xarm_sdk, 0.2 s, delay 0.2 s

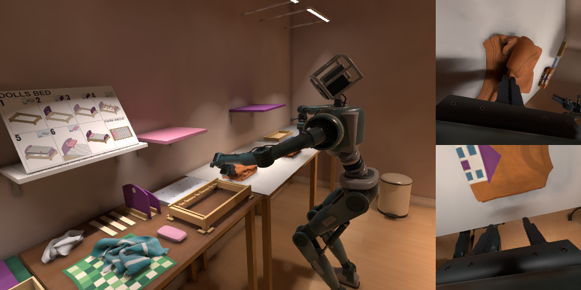R 325 -329 928, -1 1 -100, -1 -100 -1, 60. L 554 263 821, 8 -76 -64, 1 -65 76, 3. Base. Camera -254 1430 1362, 60 -76 -25, -80 -60 -7
right.set_servo_cartesian([324.7, -328.6, 928.4, -179.4, 0.4, -0.4])
right.set_gripper_position(462)
left.set_servo_cartesian([554.4, 263.3, 821.4, 130.1, -2.6, 3.8])
left.set_gripper_position(26)
base.move(0.0, 0.0, 0.0)

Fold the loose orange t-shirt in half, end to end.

left.set_servo_cartesian([554.3, 276.3, 818.8, 130.1, -2.6, 3.8])
left.set_gripper_position(13)
base.move(-0.1, 0.0, 0.0)
